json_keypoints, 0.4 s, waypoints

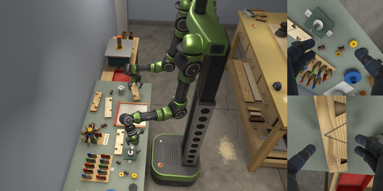R 423 -273 62, 7 0 -100, 96 28 7, 71, tips 0 -45 145, 12 43 147, -12 43 147. L 363 420 203, 0 0 -100, -63 77 0, 71, tips 0 45 146, 12 -44 147, -12 -44 147. Base. Camera 252 1235 1575, 4 -68 -73, -100 -7 1
{"right": {"points": [414.7, -272.1, 181.4, 379.6, -285.3, 58.6, 466.7, -259.9, 64.7], "thumb": [0.0, -44.8, 145.2], "index": [11.5, 43.3, 146.8], "middle": [-11.5, 43.3, 146.8]}, "left": {"points": [363.3, 419.8, 322.9, 334.6, 454.9, 202.8, 392.3, 384.2, 203.0], "thumb": [0.0, 44.8, 145.7], "index": [11.5, -43.6, 146.9], "middle": [-11.5, -43.6, 146.9]}, "base": [0.0, 0.0, 0.000]}

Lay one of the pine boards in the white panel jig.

{"right": {"points": [422.6, -274.0, 144.9, 385.1, -284.9, 23.9, 466.1, -261.3, 26.1], "thumb": [0.0, -40.7, 145.2], "index": [11.5, 40.8, 146.8], "middle": [-11.5, 40.8, 146.8]}, "left": {"points": [363.4, 419.9, 322.8, 334.8, 455.0, 202.7, 392.5, 384.2, 202.9], "thumb": [0.0, 45.0, 144.9], "index": [11.5, -44.0, 146.9], "middle": [-11.5, -44.0, 146.9]}, "base": [0.1, 0.1, 0.000]}
